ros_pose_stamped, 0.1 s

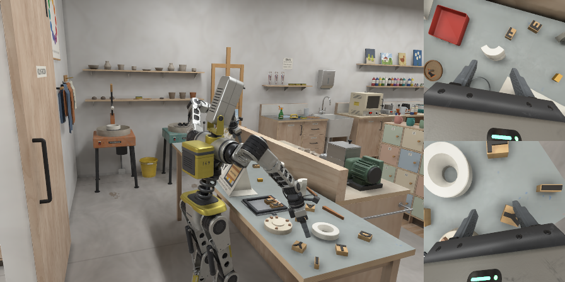R 173 -537 71, 25 -27 -93, -65 -76 4, 75. L 532 415 255, 48 19 -86, -5 -97 -25, 70. Base. Camera -835 -1272 745, 54 81 -23, 83 -55 2
right_pose: {position: {x: 0.1726, y: -0.5368, z: 0.0714}, orientation: {x: 0.922, y: -0.337, z: 0.168, w: 0.085}}
right_gripper: {position: 0.0745}
left_pose: {position: {x: 0.5323, y: 0.4152, z: 0.2545}, orientation: {x: -0.962, y: 0.057, z: -0.242, w: 0.115}}
left_gripper: {position: 0.0704}
base: {forward: 0.0000, left: 0.0000, turn_left: 0.000}

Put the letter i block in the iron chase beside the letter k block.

right_pose: {position: {x: 0.1414, y: -0.5834, z: 0.0717}, orientation: {x: 0.902, y: -0.376, z: 0.191, w: 0.097}}
left_pose: {position: {x: 0.5323, y: 0.4152, z: 0.2544}, orientation: {x: -0.962, y: 0.057, z: -0.242, w: 0.115}}
